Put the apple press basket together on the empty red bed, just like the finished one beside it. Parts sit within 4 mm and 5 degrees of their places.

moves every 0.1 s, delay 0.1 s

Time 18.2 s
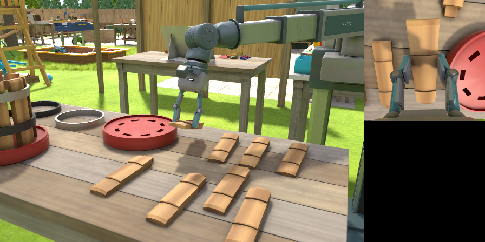C519 R503566460478592467407490537043e538513492

R490483482480505512500
R490483483480506513500
R489483484481506513500
R489484486482507514500
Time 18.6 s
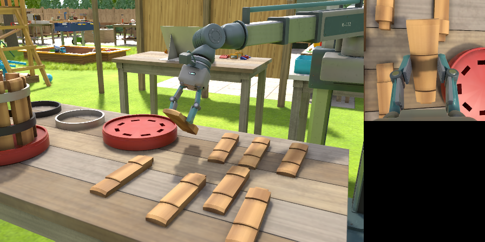C519 R499560454462577449412487545043e543515496

R489484488483507515500
R489485489484508516500
R489485491485509516500
R488487493486510516500
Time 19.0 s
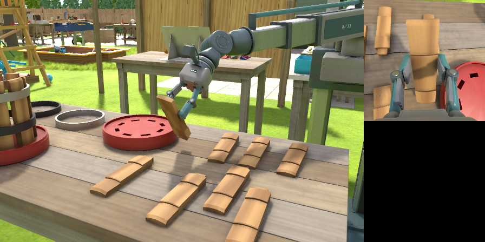C519 R495555450446558439419482555043e549520497

R488487495487511517500
R488488497488512517500
R489489498489513517500
R489489499489513516500
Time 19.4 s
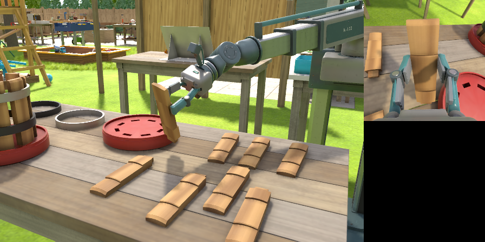C519 R491550448428536440431476568043e553527494

R489490499489514516500
R489490501490515515500
R489491503491517515500
R490492504491518514500
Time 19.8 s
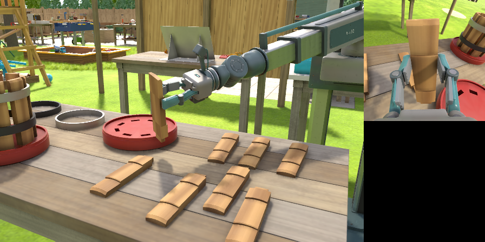C519 R487547448414514450448474582043e557535489

R491492505491519513500
R491493506492519511500
R492493507492520510500
R492494508492520509500
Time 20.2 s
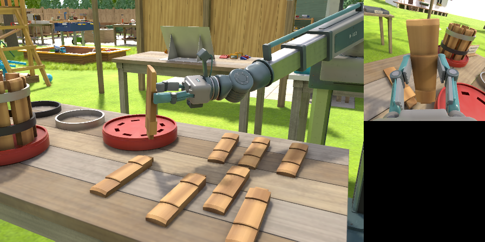C519 R484544450405496470471477593043e557541480

R492495508492521509500
R492495509493521507500
R493495509493522506500
R494496509493522505500
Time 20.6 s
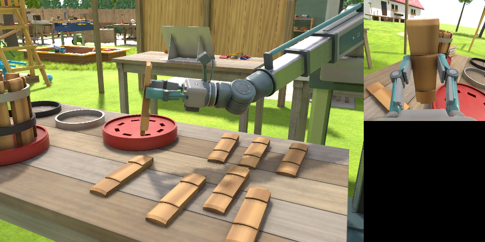C519 R481543452401485495497484599043e556545469

R494497509493523504500
R494498509493523503500
R495498508494523502500
R496498508494523501500
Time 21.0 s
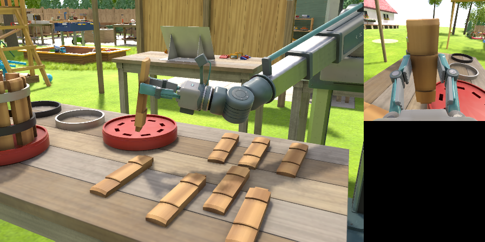C519 R479541456404482523524493597043e551546458

R497499508494523500500
R498499507494523499500
R498499507495523499500
R499500507495524498500
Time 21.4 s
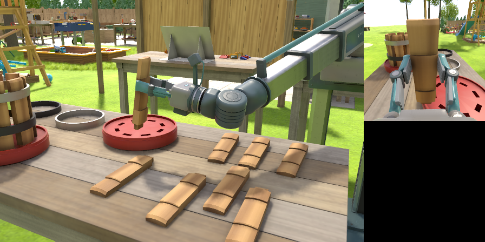C519 R478541458414484549549499587043e544544446

R499501507495524498500
R500501506495523497500
R500501506496523497500
R500501507496523497500
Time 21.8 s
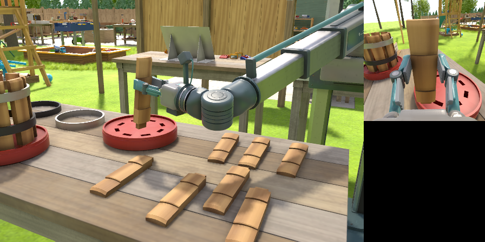C519 R478541461431490571571502570043e534542436

R500503507496523496500
R500504508496523496500
R499505509496522496500
R497507513497518497500
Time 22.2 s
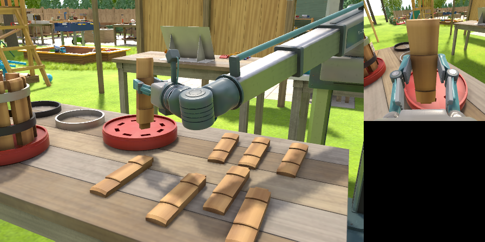C519 R478543463452496588588501548043e522540430

R495509517498513498500
R494513520
R493514520
R495512514
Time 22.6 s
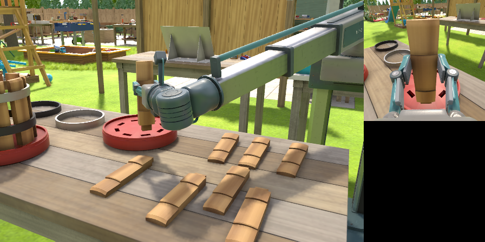C519 R476546469466500594594500534043e514542432

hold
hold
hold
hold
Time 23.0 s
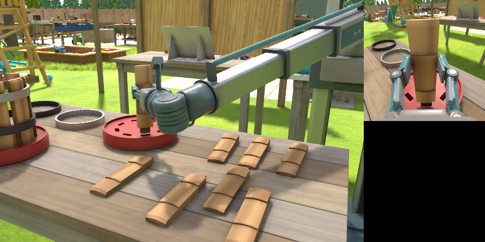C519 R475548472466500594594500534043e514544434

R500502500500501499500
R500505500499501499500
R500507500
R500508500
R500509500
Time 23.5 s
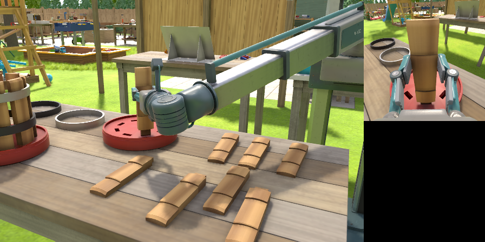C519 R475550472466501594594499534043e513545434

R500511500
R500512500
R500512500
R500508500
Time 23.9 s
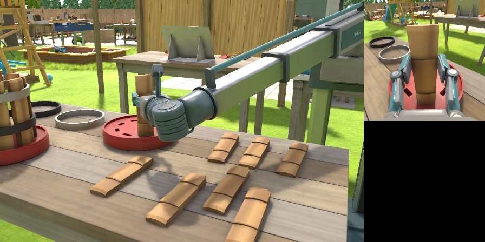C519 R475554472466501594594500534043e513549434

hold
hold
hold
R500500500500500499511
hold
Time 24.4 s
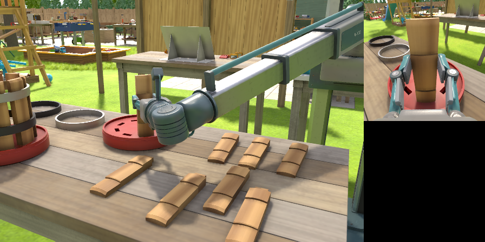C519 R475555472466501594594500534043e513550434

hold
R500500500500500500500
hold
hold
R505495488
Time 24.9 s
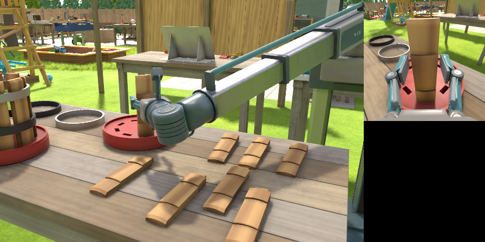C519 R475555472466501594594499534054e513549434

R508490476500499500512
R509490470501493500500
R506494473503486501500
R503499480504480501500
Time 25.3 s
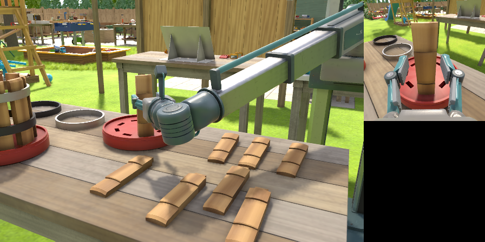C519 R478553463460500592592499540064e518548428

R501502484504478501500
R499505486504476501500
R496507488504476501500
R495508488504476501500
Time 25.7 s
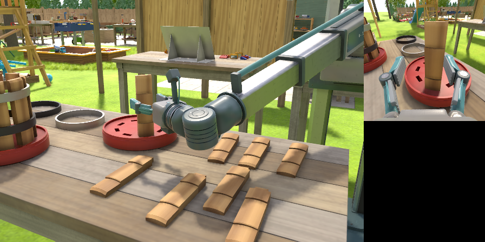C519 R478554458437495578578498563066e531551431

R494508489504476501500
R494508489504476501500
R494508490504475501500
R493508490504475501500
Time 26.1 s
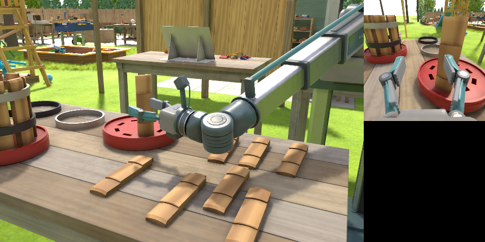C519 R475557454418491556557495582066e539555439

R493508491504476501500
R493508491505476500500
R494508490505476500500
R495508489505476499500
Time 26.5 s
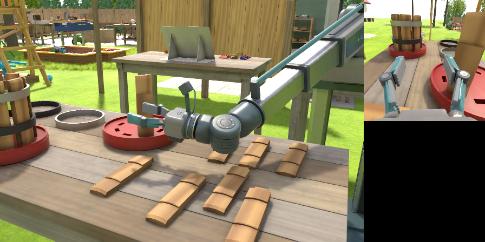C519 R473559451405488530532490594066e544559450

R495508488504476498500
R496508488504476497500
R496508488504476496500
R497507487505476495500
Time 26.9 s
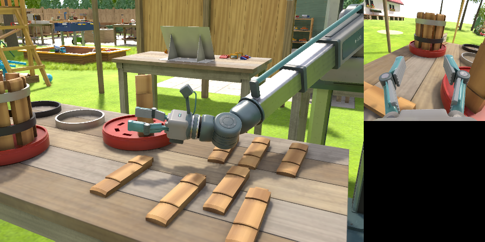C519 R471562447401490502504485599066e546560461

R497507486505477493500
R496507486505477492500
R496507485505478490500
R496508486505479489500
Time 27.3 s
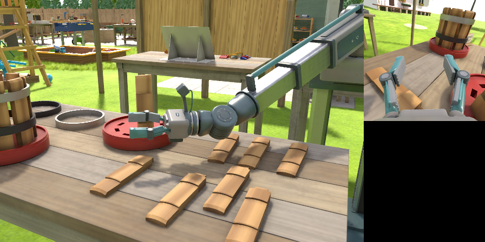C519 R470564442403499475476480595066e544557471

R496509486506480487500
R495510488506481486500
R495509488507482484500
R495509488507483483500
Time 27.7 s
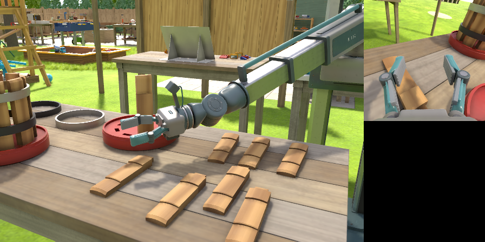C519 R468568437413517454452480585066e538551477

R496508488507484483500
R496507487507484483500
R497506487508485483500
R498506487509486482500
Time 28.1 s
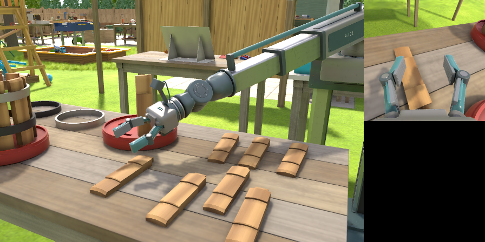C519 R467570433428537441433485573066e529543479

R499505486510486482500
R499505485512487482500
R498505485513489483500
R498505486515491483500
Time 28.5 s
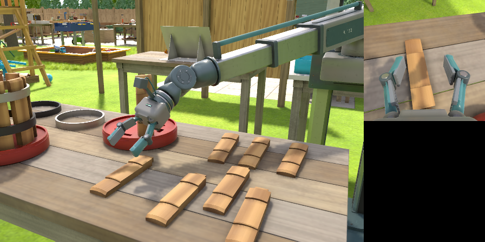C519 R467572428448558438420492560066e518535476

R498505488516492484500
R498506489518494484500
R497507490518495485500
R497508491518497485500
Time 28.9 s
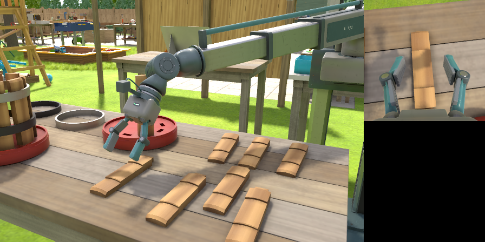C519 R466574424465578448415496552066e507527466

R497508493518497486500
R498507494515498488500
R499506496512498491500
R500504498
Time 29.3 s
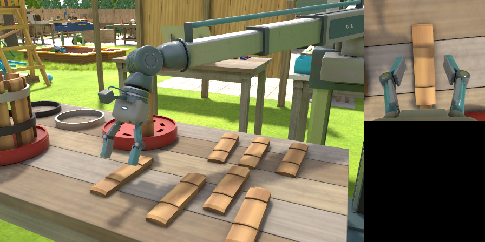C519 R465577422479591463413499549066e498523456

R500502499
R501501500501500499500
R500500500
hold
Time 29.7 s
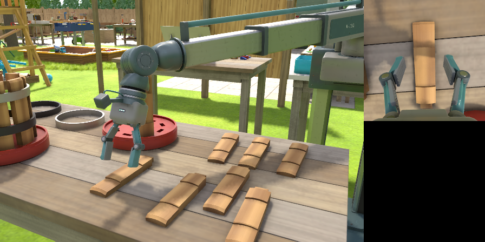C519 R465577422481592466413500549066e497523455

R499501500
R499510498
R498519496
R498522495
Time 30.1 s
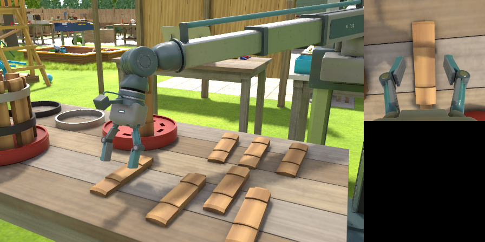C519 R465580421481592466413500549066e496525454

R498520496
R499512498
hold
hold
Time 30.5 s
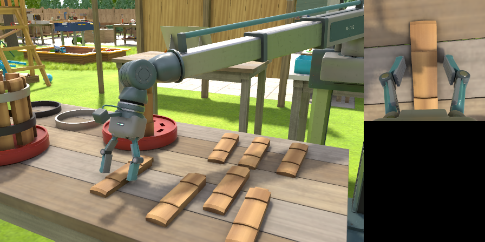C519 R464585420481592466413500549066e496530453

hold
R500500500500500500460
R500500500500500500460
R500500500500500500460
hold
R500500500500500500460
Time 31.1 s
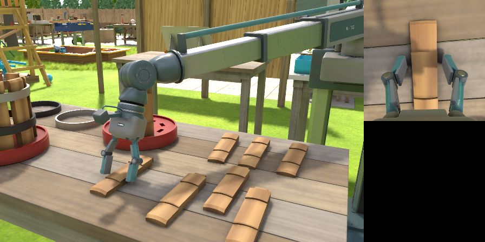C519 R464585420481592466413500549051e496530453

R500500500500500500460
R500500500500500500490
R500500500500500500490
R500498500500500500490
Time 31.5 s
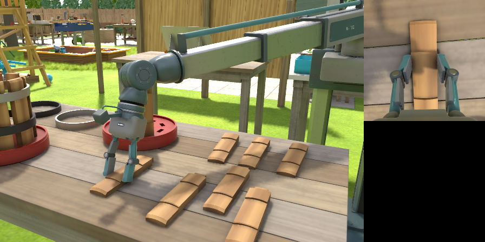C519 R464585420481592466413500549043e496530453

R499488500
R499476500
R500468500
R500469500
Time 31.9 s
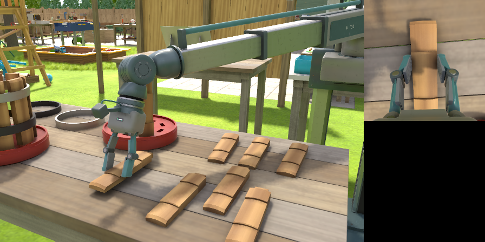C519 R464579420481592466413500549043e496524453

R501480500
R500490500
hold
hold
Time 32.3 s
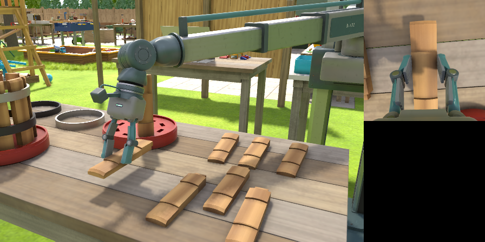C519 R464574420481592466413500549043e496520453

hold
R502488503495499502500
R505476508490498504500
R511463517485497506500
R518457526482497507500
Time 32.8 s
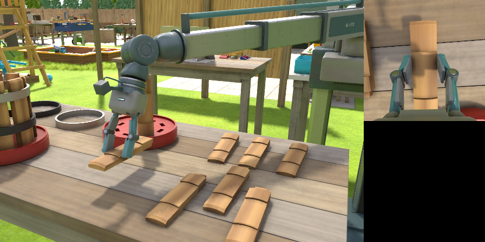C519 R466567422478588457412501547043e499516460

R523455534480497508500
R527455539479497508500
R528456542480497508500
R529458543480497508500
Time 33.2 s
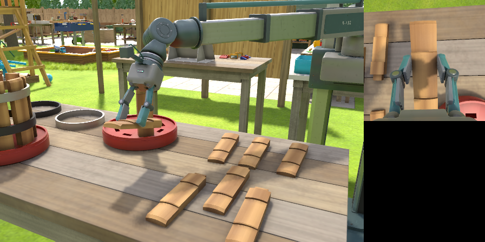C519 R474552435473573437410504543043e512510482

R529459544480498509500
R529461546480498509500
R528463548480499509500
R526466551480499509500
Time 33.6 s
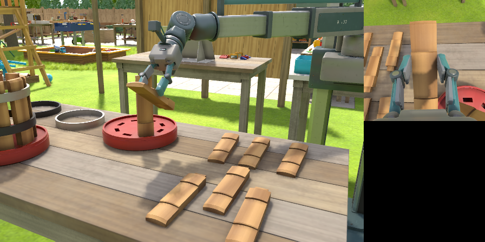C519 R484538450468553421408504540043e526508505

R522471555479499509500
R518477559479499509500
R512486562479500509500
R505495564480500509500
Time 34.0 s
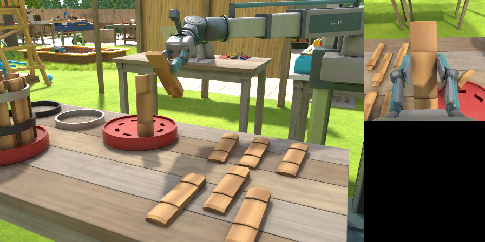C519 R491530470464529411408504538043e535512528

R498504565480501509500
R492511564481501509500
R488517563481502509500
R486520561482502509500
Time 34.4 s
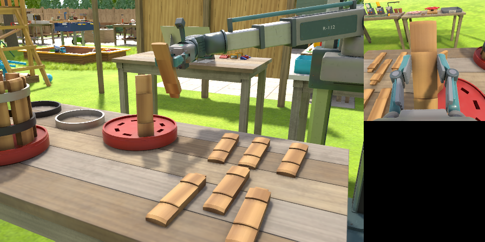C519 R489532493461503408408503539043e536527548

R485522560481503509500
R484523556481503510500
R484522545480503510500
R485521531481502510500
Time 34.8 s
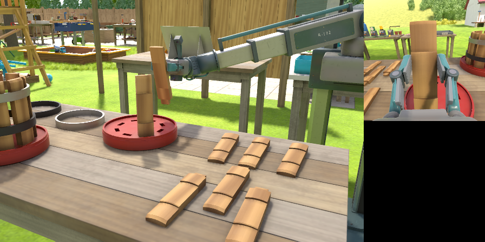C519 R484540512459478411409501541043e531546563

R485519511485502508500
R486518494489501506500
R487517483
R490517481
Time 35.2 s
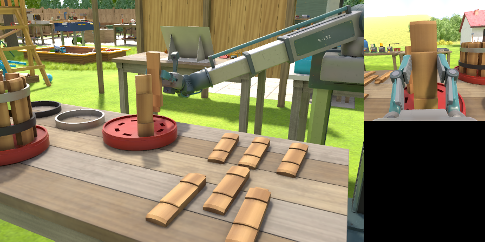C519 R479547513460462417410500543043e525560561

R494511487
R497506493500500500500
hold
hold
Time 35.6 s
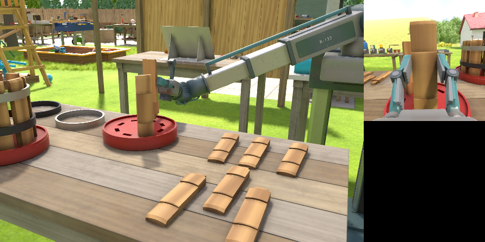C519 R478550510460461417410500543043e523563558

hold
R501502500
R501504500
R500506500
R500507500
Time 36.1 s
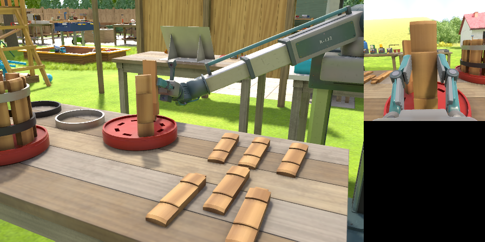C519 R478551510460461417410500543043e523564558

R500509500
R500511500
R500512500499500500500
R500511500
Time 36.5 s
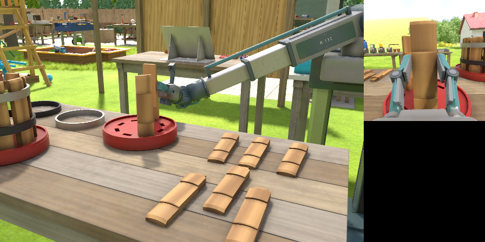C519 R478555510460461417410500543043e523567558

R500507500
hold
R500501500
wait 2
R500501500500500500511
hold
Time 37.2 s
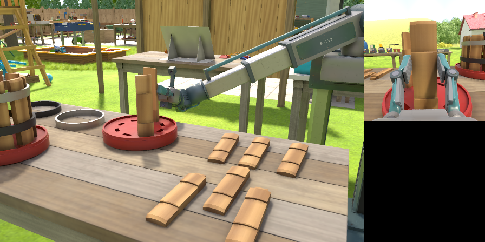C519 R478556510461461417410500543043e523569558

hold
R500500500
hold
hold
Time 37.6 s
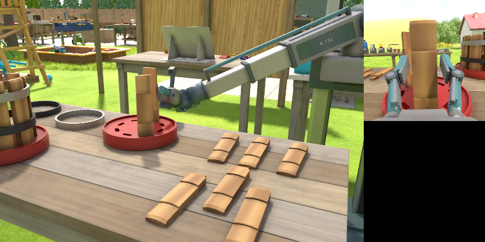C519 R478557510461461417410500543054e523569558

hold
hold
R505495512
R513490521501500500512
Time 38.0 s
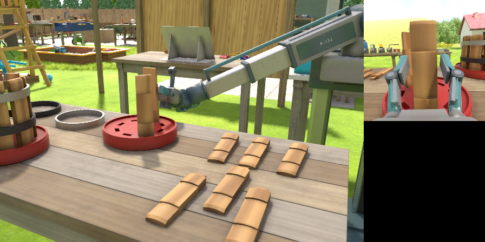C519 R478556510461461417410500543054e523569559

R529488521505499498500
R544489510509497497500
R553493491513495495500
R554496473516493494500
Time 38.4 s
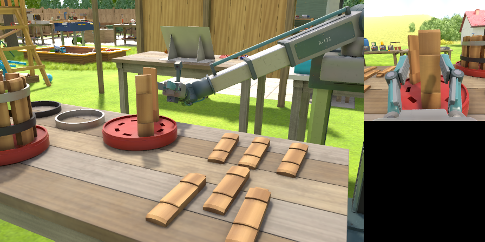C519 R488553515461467414409499541054e535561565

R547501457518493493500
R538504448519492493500
R519508446519493493500
R500510448520493493500
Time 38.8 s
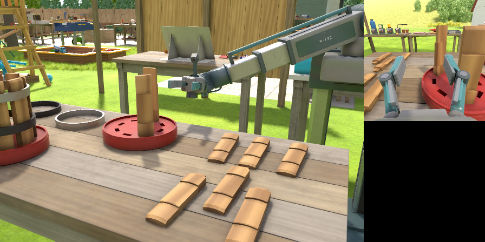C519 R504553501467489406406499533066e546550555

R482512454521495492500
R472512461522496492500
R477511471522498492500
R488510480522500492500
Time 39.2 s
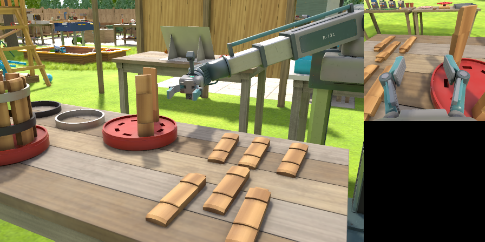C519 R498557485473515405404501527066e536541542

R509510490522502492500
R526510496522503492500
R539511497522502492500
R544512494522502492500
